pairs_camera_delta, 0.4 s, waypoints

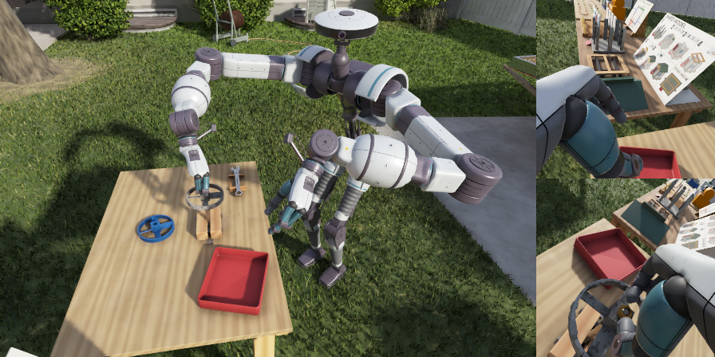R -237 43 1159, -1 80 60, 31 57 -76, 13, tips 24 35 133, 26 82 135, 9 54 92. L 10 114 889, -64 66 39, -13 -59 79, 34, tips 21 -20 153, 22 -95 154, 8 -54 93. Base. Camera 1786, 1 -81 -59

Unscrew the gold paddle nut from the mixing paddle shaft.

R: position x=+0 y=-2 z=+1 rotation rx=-0.7 ry=+22.2 rz=+16.2 grip=-1 thumb thumb_x=+0 thumb_y=+0 thumb_z=+0 index index_x=+0 index_y=+0 index_z=+0 middle middle_x=+0 middle_y=+0 middle_z=+0 | L: position x=+0 y=+0 z=+0 grip=+1 thumb thumb_x=+0 thumb_y=+0 thumb_z=+0 index index_x=+0 index_y=+0 index_z=+0 middle middle_x=+0 middle_y=+0 middle_z=+0 | base forward=+0 left=+0 turn_left=+0.0
